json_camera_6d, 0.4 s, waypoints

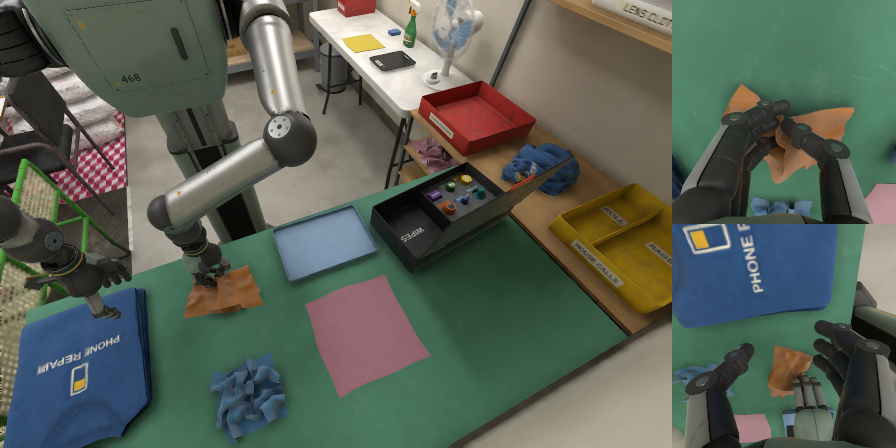R -509 165 698, 0 59 80, -36 -75 55, 69, tips 0 -45 145, 23 42 147, 0 42 147, -23 42 147. L -341 146 858, -1 60 80, 93 -29 23, 1, tips 0 5 142, 23 -2 145, 0 -13 146, -23 -4 145. Base. Camera 820, 0 -59 -81
{"right": {"position": [-0.509, 0.165, 0.698], "rotation": [-0.934, 0.286, -0.214, -0.357, -0.753, 0.554], "gripper": 0.069, "thumb": [0.000, -0.045, 0.145], "index": [0.023, 0.042, 0.147], "middle": [0.000, 0.042, 0.147], "ring": [-0.023, 0.042, 0.147]}, "left": {"position": [-0.341, 0.146, 0.858], "rotation": [-0.367, -0.744, 0.559, 0.930, -0.287, 0.229], "gripper": 0.001, "thumb": [0.000, 0.005, 0.142], "index": [0.023, -0.002, 0.145], "middle": [0.000, -0.013, 0.146], "ring": [-0.023, -0.004, 0.145]}, "base": [0.000, 0.000, 0.000]}

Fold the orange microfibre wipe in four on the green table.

{"right": {"position": [-0.510, 0.166, 0.698], "rotation": [-0.934, 0.286, -0.214, -0.357, -0.753, 0.553], "gripper": 0.070, "thumb": [0.000, -0.045, 0.145], "index": [0.023, 0.043, 0.147], "middle": [0.000, 0.043, 0.147], "ring": [-0.023, 0.043, 0.147]}, "left": {"position": [-0.341, 0.140, 0.847], "rotation": [-0.367, -0.744, 0.558, 0.930, -0.288, 0.228], "gripper": 0.000, "thumb": [0.000, -0.001, 0.139], "index": [0.023, -0.002, 0.144], "middle": [0.000, -0.007, 0.144], "ring": [-0.023, -0.003, 0.144]}, "base": [0.000, 0.000, 0.000]}
